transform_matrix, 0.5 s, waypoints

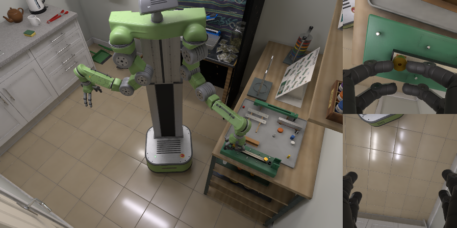R 22 -515 143, 0 0 -100, 95 -31 0, 126, tips 18 -74 147, 18 74 147, -18 74 147, -18 -74 147. L 436 436 79, 0 0 -100, 29 96 0, 16, tips 18 15 130, 18 -16 130, -18 -11 129, -18 12 129. Base. Camera 1136 77 1341, -62 -2 -79, 2 100 -4
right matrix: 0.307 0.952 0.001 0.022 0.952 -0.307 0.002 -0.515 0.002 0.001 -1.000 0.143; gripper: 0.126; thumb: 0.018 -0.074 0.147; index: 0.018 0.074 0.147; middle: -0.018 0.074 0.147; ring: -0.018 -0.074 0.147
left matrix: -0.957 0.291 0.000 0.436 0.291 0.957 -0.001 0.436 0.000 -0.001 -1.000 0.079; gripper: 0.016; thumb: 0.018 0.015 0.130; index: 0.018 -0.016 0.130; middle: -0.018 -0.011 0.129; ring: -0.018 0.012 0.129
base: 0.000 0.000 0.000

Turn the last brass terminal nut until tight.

right matrix: 0.307 0.952 0.002 0.022 0.952 -0.307 0.000 -0.514 0.001 0.002 -1.000 0.143
left matrix: -0.658 0.753 0.003 0.430 0.753 0.658 -0.003 0.429 -0.004 0.001 -1.000 0.077; gripper: 0.017; thumb: 0.018 0.017 0.130; index: 0.018 -0.018 0.130; middle: -0.018 -0.012 0.130
